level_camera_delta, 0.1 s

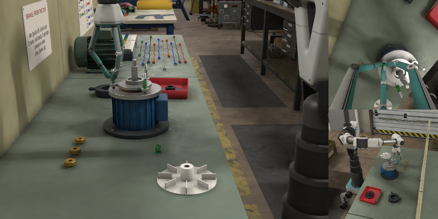R -155 302 1193, 0 100 0, 100 0 2, 10, tips 0 -9 199, 11 7 199, -10 6 199. Base. Camera 466, 0 32 95, 100 1 0

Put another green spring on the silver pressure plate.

R499506500500500500490t500506498i490493496m510497497 B500500500
